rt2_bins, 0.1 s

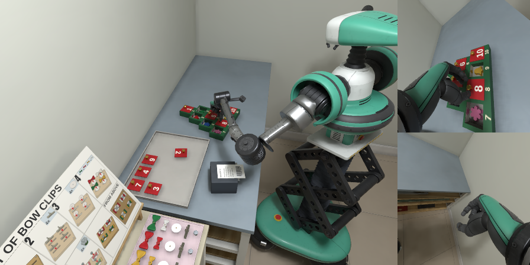R 364 -385 344, 0 0 -100, 100 -1 0, 10, tips 15 29 124, 15 65 126, 6 44 74, -10 40 66, -22 39 59. L 493 284 74, 2 -1 -100, -85 53 -2, 24, tips 15 -27 124, 24 -67 126, 7 -67 126, -10 -40 66, -22 -39 59. Base. Camera -377 1042 928, 63 -44 -64, -58 -81 0

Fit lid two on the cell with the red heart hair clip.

0 128 128 128 128 128 128 226 128 128 128 128 128 128 128 128 128 128 128 128 128 128 128 127 132 131 128 128 126 190 128 128 128 128 128 128 128 128 128 128 128 128 128 128 128 128 128 128
